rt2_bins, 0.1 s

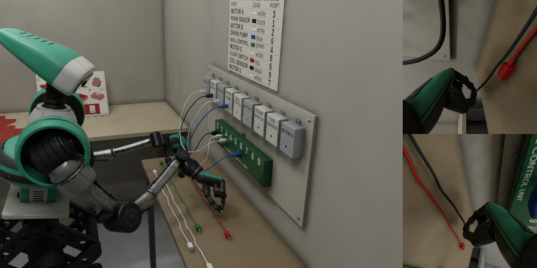R 584 -126 810, 2 -70 -71, 100 3 0, 2, tips 16 35 124, 18 58 125, 7 45 63, -10 43 56, -22 42 51. L 589 429 806, 19 70 -69, -97 2 -24, 1, tips 14 -35 123, 24 -57 126, 7 -45 63, -10 -43 56, -22 -41 51. Base. Camera 143 -1232 1522, 30 89 -34, 95 -32 1

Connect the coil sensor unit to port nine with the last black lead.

0 111 128 134 133 126 128 255 128 127 129 128 128 128 128 128 128 128 128 128 128 128 128 111 128 133 127 119 128 255 128 128 128 128 128 128 128 128 128 128 128 128 128 128 128 128 128 128
